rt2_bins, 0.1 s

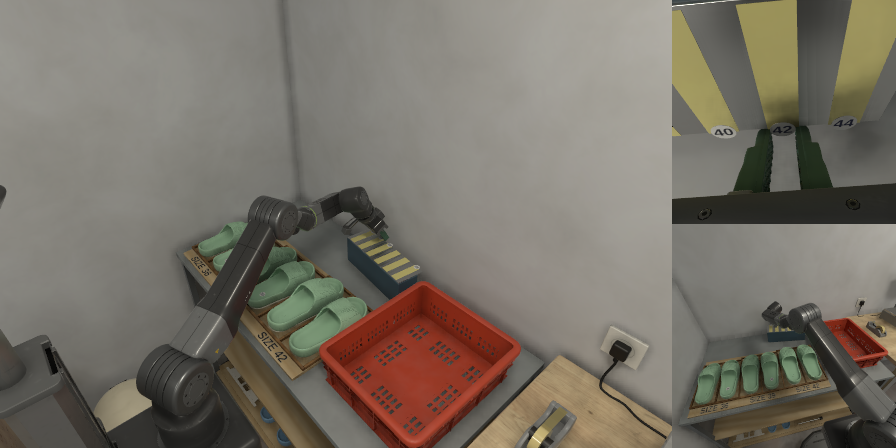R 885 210 118, 53 -7 -85, 13 99 -1, 18. Base. Camera -20 -688 1034, 51 65 -56, 78 -63 -3

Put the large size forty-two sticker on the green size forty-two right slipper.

0 125 128 134 128 129 128 216 128 128 128
